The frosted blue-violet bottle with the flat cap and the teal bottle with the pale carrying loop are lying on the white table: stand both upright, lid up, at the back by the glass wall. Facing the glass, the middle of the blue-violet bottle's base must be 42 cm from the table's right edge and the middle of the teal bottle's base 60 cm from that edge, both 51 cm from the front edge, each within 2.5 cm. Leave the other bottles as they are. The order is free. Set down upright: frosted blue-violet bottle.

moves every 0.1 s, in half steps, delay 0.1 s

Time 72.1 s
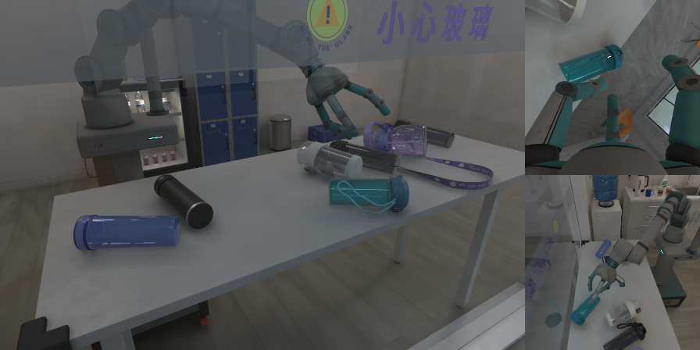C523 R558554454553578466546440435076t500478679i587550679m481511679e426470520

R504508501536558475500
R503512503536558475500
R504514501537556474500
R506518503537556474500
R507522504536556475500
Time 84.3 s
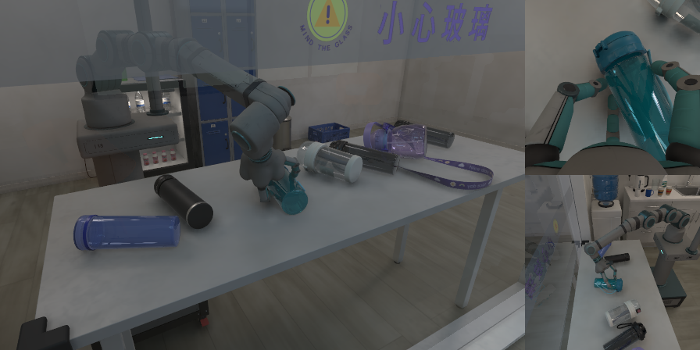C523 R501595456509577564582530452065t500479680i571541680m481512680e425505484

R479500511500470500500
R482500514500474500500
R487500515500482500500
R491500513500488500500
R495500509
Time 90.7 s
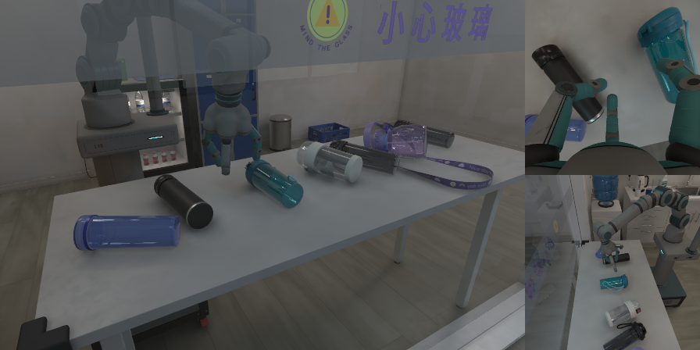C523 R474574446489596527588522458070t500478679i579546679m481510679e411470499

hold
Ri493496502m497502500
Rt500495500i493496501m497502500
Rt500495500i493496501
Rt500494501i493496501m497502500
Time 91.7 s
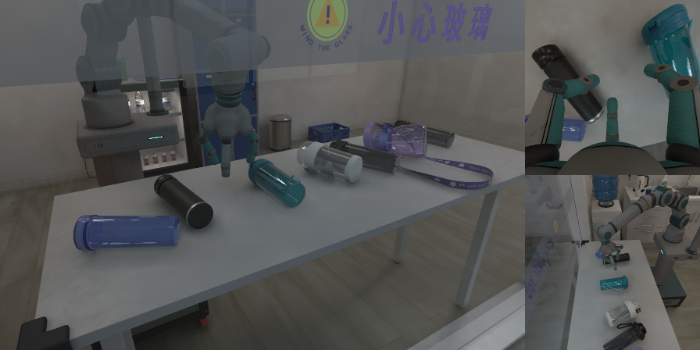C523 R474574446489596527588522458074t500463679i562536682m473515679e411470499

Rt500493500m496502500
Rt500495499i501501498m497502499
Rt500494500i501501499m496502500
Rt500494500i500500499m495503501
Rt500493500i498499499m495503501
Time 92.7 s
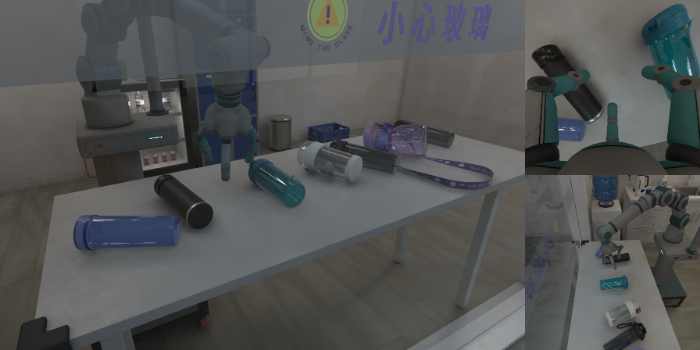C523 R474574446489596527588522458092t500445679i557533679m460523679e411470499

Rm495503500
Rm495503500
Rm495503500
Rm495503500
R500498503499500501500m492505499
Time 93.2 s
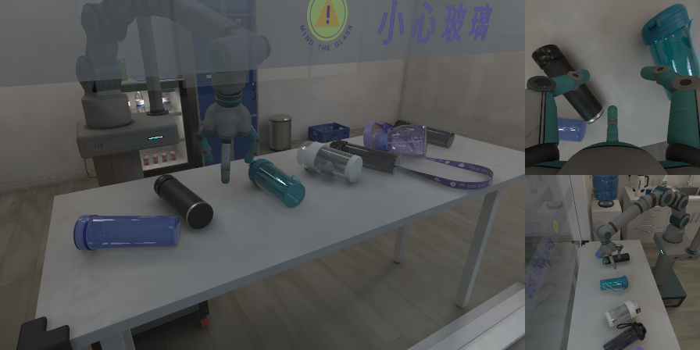C523 R474574446489596527588522458097t500445679i556532679m452528680e411470499

R500492508496496507500m493504499
R504484517494490513500
R506478527487484521500
R505478537483478528500
R508480545479470535500
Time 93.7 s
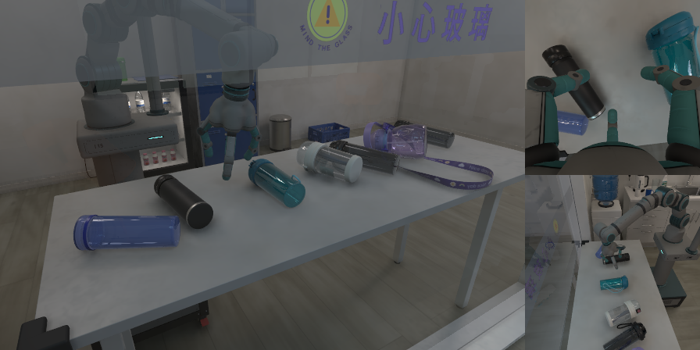C523 R474571449478595520588528462103t500445679i556533679m444532679e414469502

R508486548477466538500
R510490549477464538500
R508494548477462538500
R508498548475460537500
R508502548475458534500
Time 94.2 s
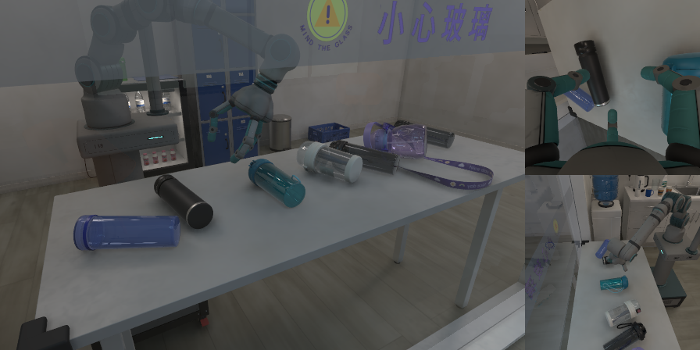C523 R475567461445583488583552482104t500445679i556533679m444533679e423473516

R507504546476456532500
R505504545476454530500
R504506544477452528500
R504508544480452528500
R504510541482450526500
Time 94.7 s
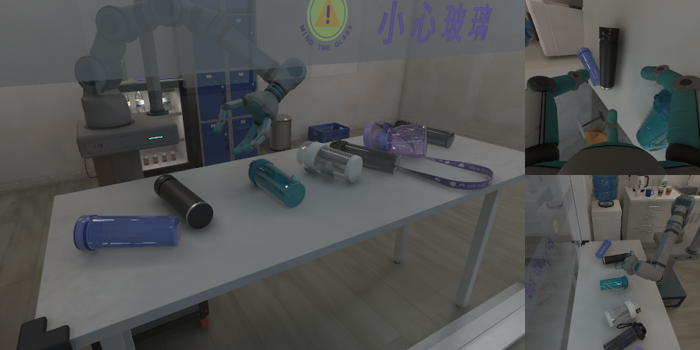C523 R477566472439557445568573501104t500445679i556533679m444533679e427476532

R504510541481448524500
R502512540483448522500
R502514537484448521500
R502514537486448522500
R503514535487446521500
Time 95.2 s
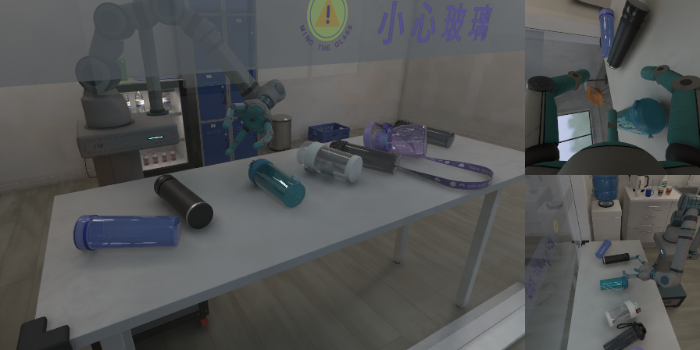C523 R479569482464533413545588515104t500445679i556533679m444533679e422474545

R503518532490444520500
R503520527491444519500
R504522525494446519500
R507526522494446519500
R508530518497444519500
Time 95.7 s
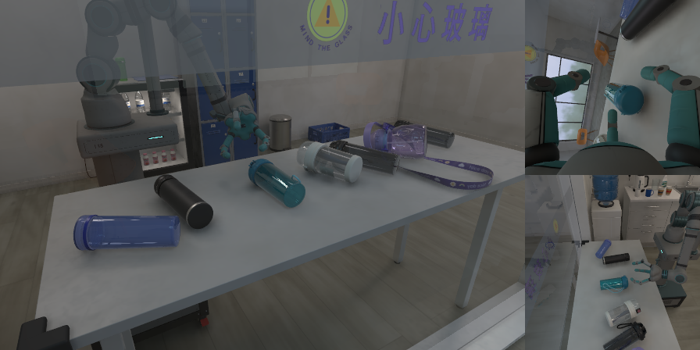C523 R482573491509521403516596522104t500445679i556533679m444533679e414469550

R509536511500446518500
R513542501501454514500
R516548491501464511500
R515544484500480506500
R513534479
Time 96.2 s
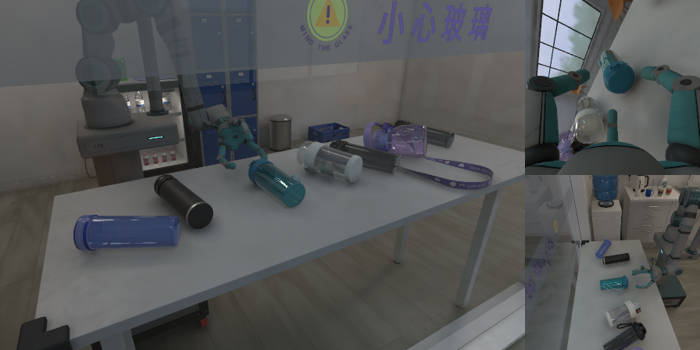C523 R486584494548523415490597521104t500445679i556533679m444533679e411468543

R509520487
hold
hold
hold
hold
hold
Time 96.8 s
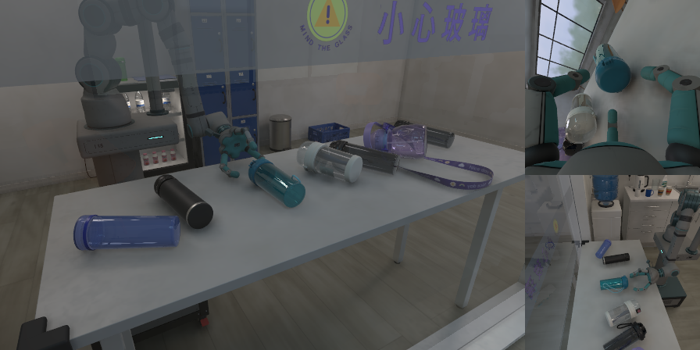C523 R488589491550524417489597521104t500445679i556533679m444533679e414472540

R505498488504500496500
R510500477508500491500
R517502469507500493500
R519504466
R518504468
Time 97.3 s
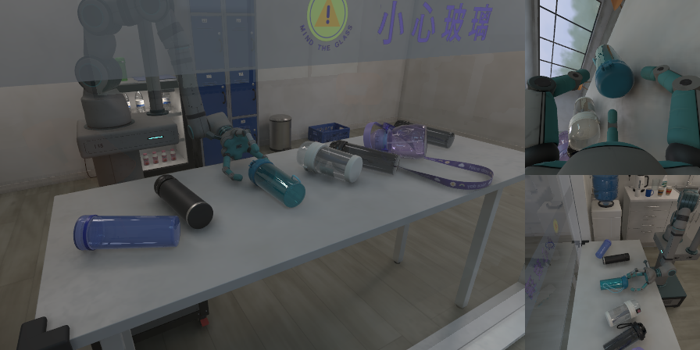C523 R491590486551524418494597525104t500445679i556533679m444533679e414472537

R517502472
R514502478
R510502482
R506500487
R505500491
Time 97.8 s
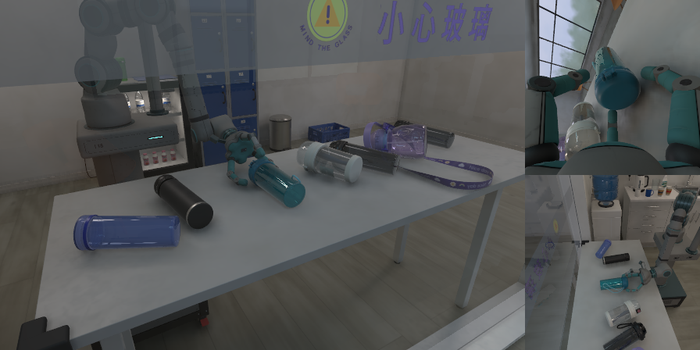C523 R495590479551524418494597525104t500445679i556533679m444533679e415474532

hold
hold
hold
Rt500513500i490494500m510494500
hold
Rt500513500
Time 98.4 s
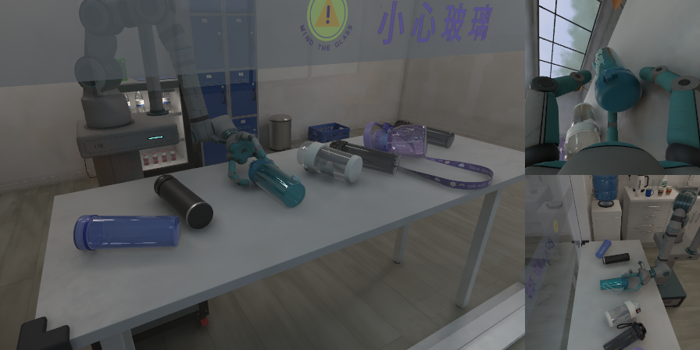C523 R496591478551525418494597525091t500452679i551530679m449530679e416474531

Ri496498500
Ri495497500m505497500
Rt500504499i493496500m507496500
Rt500506498i491495499m510495499
Rt500507497i489494498m511495498
Rt500508496i488494497m512495497
Rt500509496
hold
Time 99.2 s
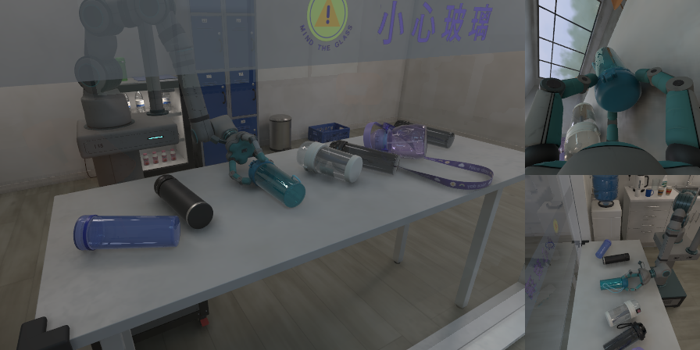C523 R496591478551525418494597525079t500460679i547527679m453527679e415474531

hold
Rt500501501i497499499m503498499
Rt500502502i496498499m504498499
Ri494497498m505497498
Rt500504500i492496498m507496498
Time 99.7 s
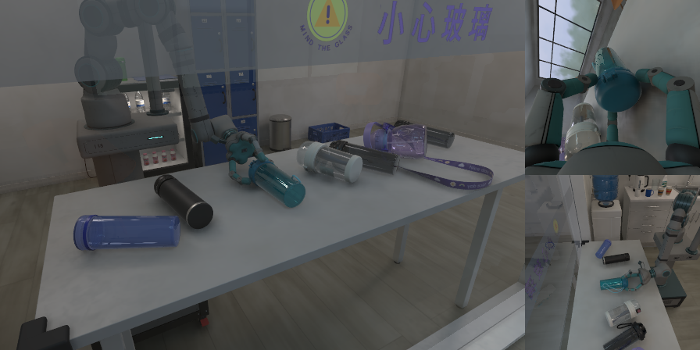C523 R496591478551525418494597525081t500460680i548528679m452528679e415474531

Rt500505499i491495498m509495498
Rt500506497i490495498m511494498
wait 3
Rt500508499i495497500m505498500
Rt500513499i491495500m508496500
Rt500513498i490495499m510495499
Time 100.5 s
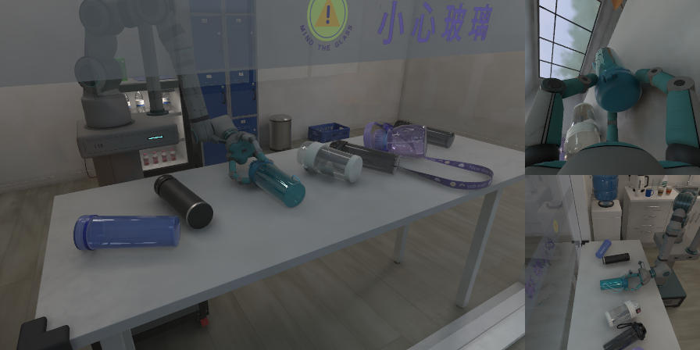C523 R496591478551524418494597525080t500461680i548527679m452527679e416474531

Rt500516496i488493498m511494499
R499502499t500519493i488492497m512492497
Rt500520491i488491497
hold
hold
hold
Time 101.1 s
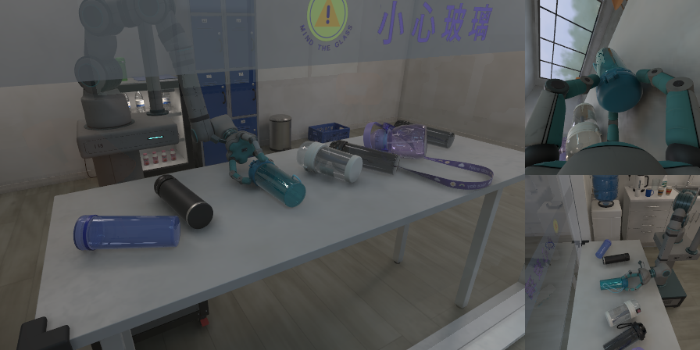C523 R496590478552524418494597525079t500464680i548529680m453529680e415474531

R499498499503500503500
R500490497506500505500
R503482494510500507500
R507474493513500506500
R508468488516500509500
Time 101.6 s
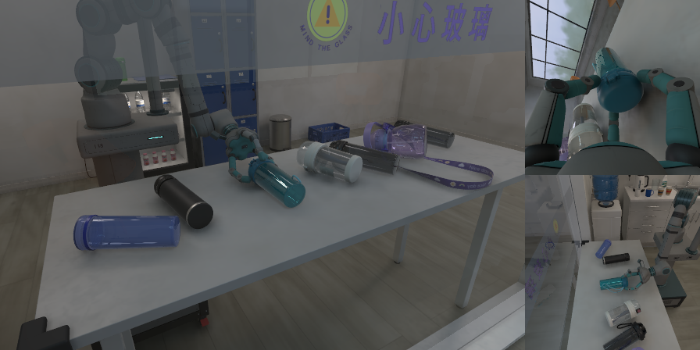C523 R496588478551531419491595530079t500466679i548530680m453531680e412470531

R508464485518500510500
R509462487519500512500
R511464485519500512500
R510468482519500512500
R509472484518500510500
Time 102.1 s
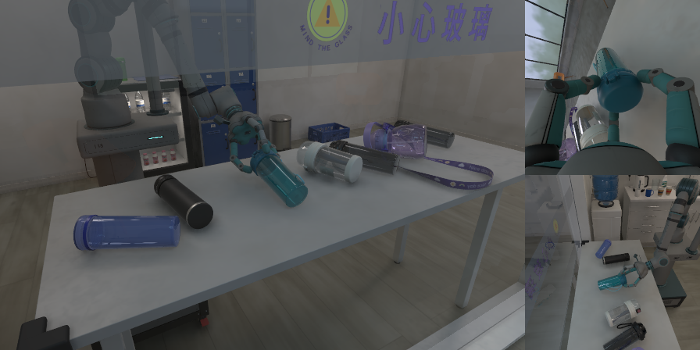C523 R499579474547549427481587546079t500466679i548531680m453531680e402458530

R508474485513502509500
R507480490510502507500
R504490496506500503500
hold
hold
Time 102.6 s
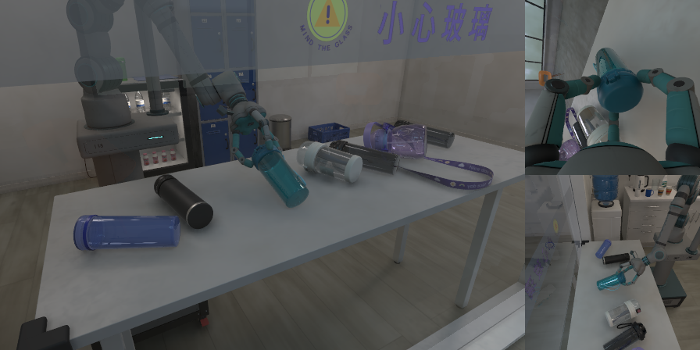C523 R500575471543560432476580555079t500466679i548531680m453531680e397453529

hold
R503492494503500503500
R507484490509500505500
R509478484515500508500
R510474480518500510500
R514472475519500512500
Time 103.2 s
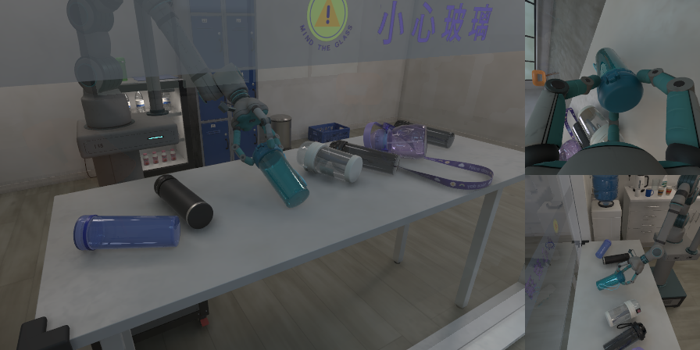C523 R501572469541565436473575560079t500466679i548531680m453531680e396450529

R517470475519502512500
R517474475519502512500
R517476475516500512500
R514478472516500512500
R514478472516500512500
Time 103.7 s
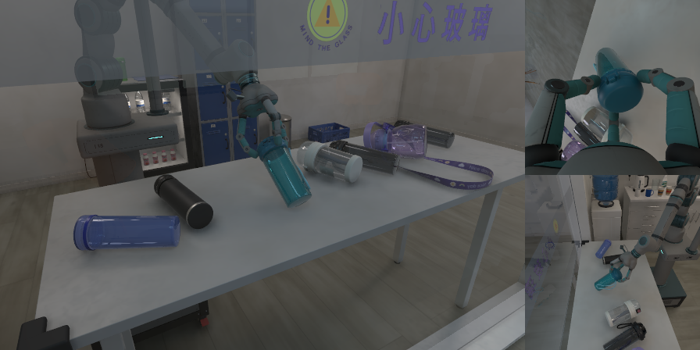C523 R505566463533580450465560572079t500466679i548531680m453531680e399447527

R517480472519502512500
R518482471521502513500
R518484471521500513500
R520486469521500513500
R520486469521500513500
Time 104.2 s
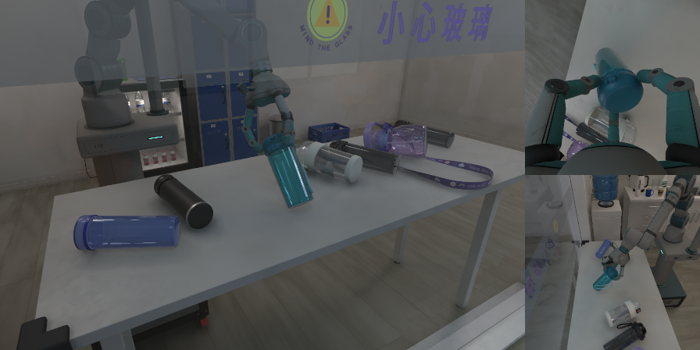C523 R510561455523591466460541582079t500466679i548531680m453531680e407450522

R519486466519500515500
R521490468519500512500
R518494471518500510500
R514494475513500509500
R510496480510500507500
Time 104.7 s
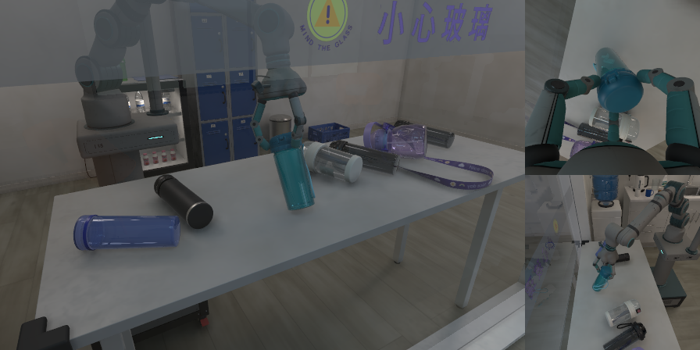C523 R515559447512598484456520588079t500466679i548530680m453531680e418462513

R505498488507500504500
hold
R501498499
hold
hold
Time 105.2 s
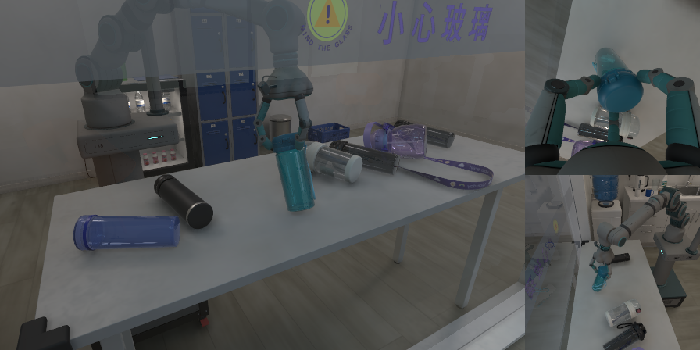C523 R516558444508599489455513589079t500466679i548530680m453531680e422467509

hold
R499494499501504499500
R498488496504510498500
R501490493507518495500
R500496492508524494500
R498498490510530492500
